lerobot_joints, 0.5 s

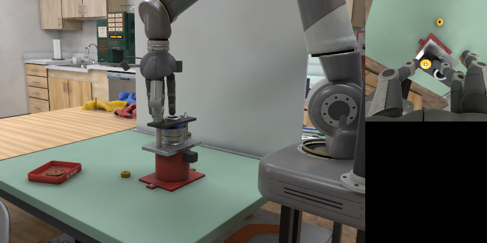R joints -25 9 -12 112 -17 69 45, 502 109 206, 0 0 -100, 62 -78 0, 29, tips 0 -27 176, 30 94 176, 0 25 178, -30 95 176. Torso joints 688. Camera -218 831 415, 64 -73 -22, -75 -66 1
{"j1.pos": -24.9, "j2.pos": 8.7, "j3.pos": -11.9, "j4.pos": 112.3, "j5.pos": -17.1, "j6.pos": 69.3, "j7.pos": 44.7, "grip.pos": 19, "thumb_x.pos": 0.0, "thumb_y.pos": -27.4, "thumb_z.pos": 176.0, "index_x.pos": 30.3, "index_y.pos": 94.4, "index_z.pos": 176.5, "middle_x.pos": 0.0, "middle_y.pos": 24.7, "middle_z.pos": 177.8, "ring_x.pos": -30.3, "ring_y.pos": 94.9, "ring_z.pos": 176.2, "t1.pos": 688.0}

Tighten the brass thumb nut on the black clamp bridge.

{"j1.pos": -20.0, "j2.pos": 8.5, "j3.pos": -6.6, "j4.pos": 112.5, "j5.pos": -18.0, "j6.pos": 69.2, "j7.pos": -8.7, "grip.pos": 22, "thumb_x.pos": 0.0, "thumb_y.pos": -29.6, "thumb_z.pos": 176.0, "index_x.pos": 30.3, "index_y.pos": 113.1, "index_z.pos": 165.7, "middle_x.pos": 0.0, "middle_y.pos": 26.5, "middle_z.pos": 177.9, "ring_x.pos": -30.3, "ring_y.pos": 116.5, "ring_z.pos": 163.4, "t1.pos": 687.9}
